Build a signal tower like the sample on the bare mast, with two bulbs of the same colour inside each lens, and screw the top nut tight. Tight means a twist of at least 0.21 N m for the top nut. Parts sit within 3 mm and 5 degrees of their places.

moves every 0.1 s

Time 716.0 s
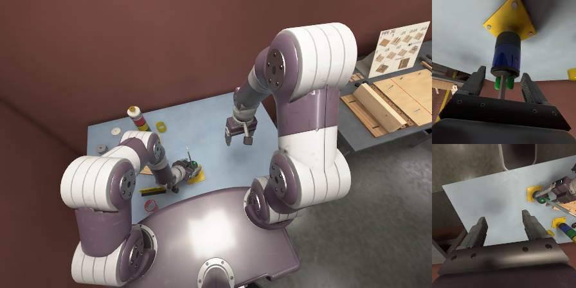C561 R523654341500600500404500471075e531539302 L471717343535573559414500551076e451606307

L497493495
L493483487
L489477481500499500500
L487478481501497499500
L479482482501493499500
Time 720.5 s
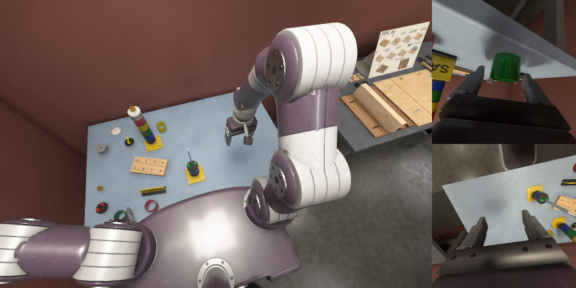C561 R524654341500600500404500471075e532539303 L381741286454565561420501439082e395636251

hold
hold
L501499500500500501460
L500500500500500501460
L500500500500500500460
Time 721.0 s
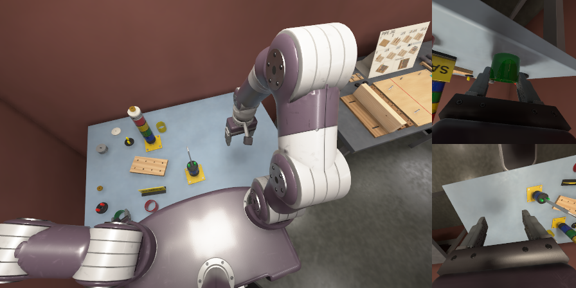C561 R524654341500600500404500471075e532539303 L381740286453564561421500439057e395636251

L501500500500500500490
L501500500500500500490
L501500500500500500490
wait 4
L502492502500502500500
L503482505500504500500
L506471514500508500500
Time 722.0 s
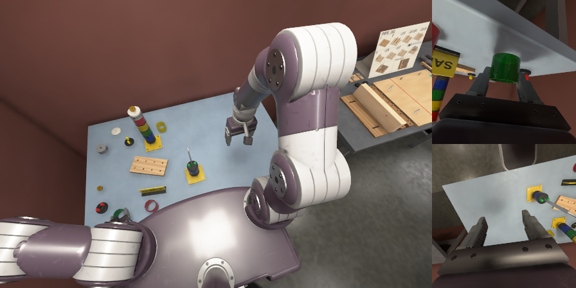C561 R524654341500600500404500471075e532539303 L382736287456565562418500442057e395633252

L511464522500512500500
L515459527501514500500
L517456529501514500500
L520454530501514500500
L522454530501514500500
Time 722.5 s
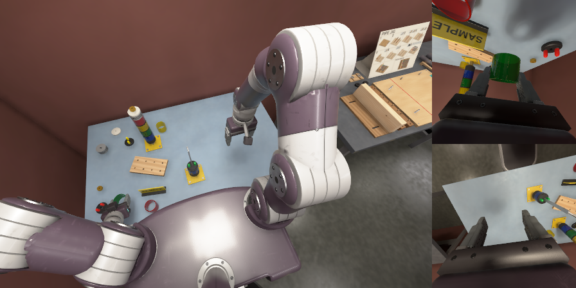C561 R524654341500600500404500471075e532539302 L391714301472565570407500463057e394611263

L522456530502514500500
L523456529502514500500
L525456528501513500500
L528457528501513500500
L529458528501512499500
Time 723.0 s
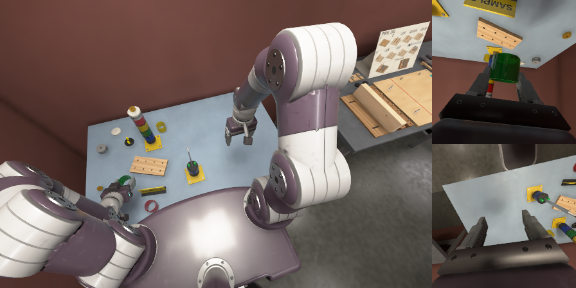C561 R524654341500600500404500471075e531539302 L403691316488565575401499485057e403588275

L530459527501512499500
L532459525501512500500
L534460524501511500500
L536461524501511499500
L538463523501511499500e537467498
